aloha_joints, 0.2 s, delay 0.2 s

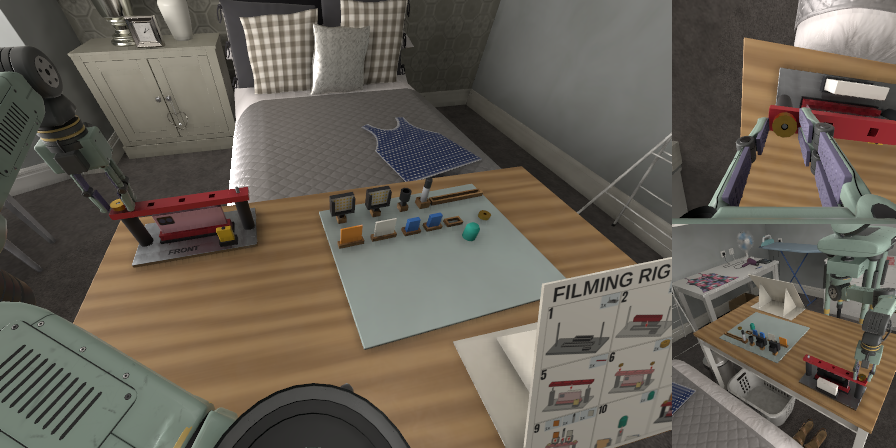R joints -63 105 85 58 80 102 -6, 762 348 146, 0 0 -100, 16 -99 0, 37. Torso joints 600. Base. Head -12 46. Camera 235 -16 531, 68 -14 -72, -20 -98 0
[-1.103, 1.825, 1.482, 1.016, 1.395, 1.779, -0.101, 0.31, 0.600, 0.000, 0.000, 0.000, -0.202, 0.798]

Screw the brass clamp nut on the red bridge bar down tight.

[-1.108, 1.841, 1.511, 1.024, 1.365, 1.760, -0.753, 0.00, 0.600, 0.000, 0.000, 0.000, -0.203, 0.798]
